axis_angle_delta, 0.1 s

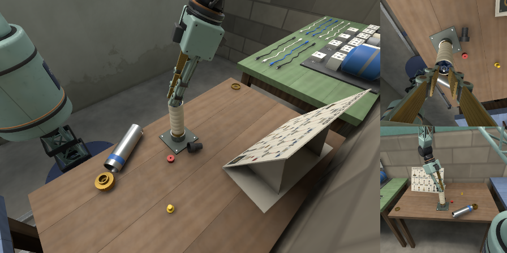R 404 -510 223, -31 18 -93, -50 -87 0, 29. Camera 136 -888 584, 44 50 -74, 75 -67 0

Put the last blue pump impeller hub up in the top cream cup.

position: 0.0 0.0 1.5; gripper: 2.9
